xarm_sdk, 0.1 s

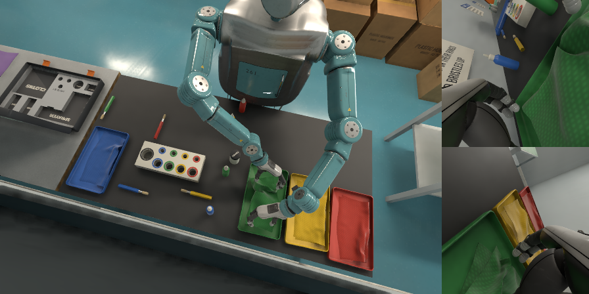R 527 130 59, 41 2 -91, 4 100 4, 76, tips 15 1 125, 21 92 126, 4 92 125. L 693 136 53, 42 2 -91, -17 98 -6, 64, tips 15 -7 124, 21 -86 125, 4 -86 125. Base. Camera 805 -18 1003, -38 -8 -92, -24 97 2
right.set_servo_cartesian([527.0, 130.4, 58.8, 177.5, 24.4, 176.8])
right.set_gripper_position(673)
right.move_thumb(14.7, 1.0, 124.7)
right.move_index(21.3, 91.8, 125.8)
right.move_middle(4.5, 92.1, 125.4)
left.set_servo_cartesian([692.5, 136.2, 53.1, -176.5, 24.5, -168.7])
left.set_gripper_position(567)
left.move_thumb(14.8, -7.0, 124.3)
left.move_index(21.2, -86.0, 125.3)
left.move_middle(3.7, -86.2, 125.0)
base.move(0.0, 0.0, 0.0)

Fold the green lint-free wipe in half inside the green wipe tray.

right.set_servo_cartesian([527.2, 131.3, 58.8, 178.1, 24.9, 178.1])
right.set_gripper_position(672)
right.move_thumb(14.8, 1.8, 124.8)
right.move_index(21.3, 91.6, 125.7)
right.move_middle(4.5, 91.7, 125.4)
left.set_servo_cartesian([693.3, 134.5, 53.5, -177.1, 24.5, -168.8])
left.set_gripper_position(568)
left.move_thumb(14.9, -6.8, 124.3)
left.move_index(21.2, -86.2, 125.3)
left.move_middle(3.8, -86.2, 124.9)
base.move(0.0, 0.2, 0.0)
